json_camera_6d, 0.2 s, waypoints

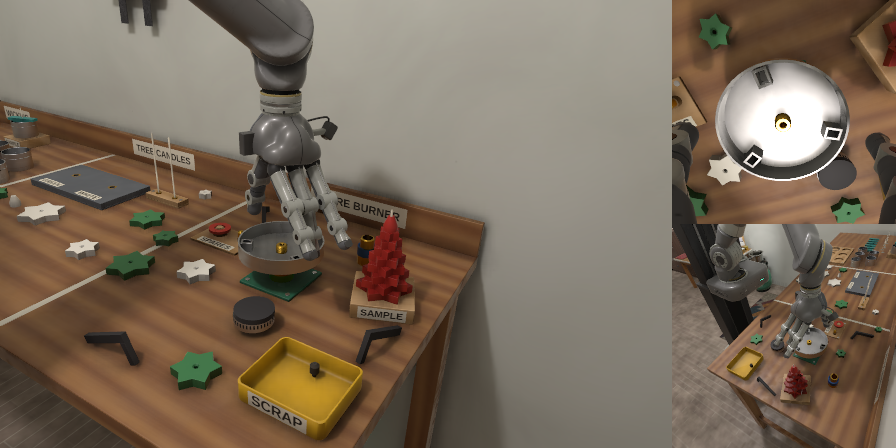R -86 -2 766, -4 91 42, 60 36 -72, 152, tips 0 -91 175, 30 123 158, 0 88 178, -30 124 157. Camera 1239, 5 -90 -43
{"arm": {"position": [-0.086, -0.002, 0.766], "rotation": [0.799, -0.224, 0.558, 0.600, 0.359, -0.715], "gripper": 0.152, "thumb": [0.000, -0.091, 0.175], "index": [0.030, 0.123, 0.158], "middle": [0.000, 0.088, 0.178], "ring": [-0.030, 0.124, 0.157]}}

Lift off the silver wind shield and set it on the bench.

{"arm": {"position": [-0.087, 0.009, 0.772], "rotation": [0.799, -0.224, 0.558, 0.600, 0.359, -0.715], "gripper": 0.152, "thumb": [0.000, -0.091, 0.176], "index": [0.030, 0.125, 0.156], "middle": [0.000, 0.088, 0.178], "ring": [-0.030, 0.124, 0.158]}}
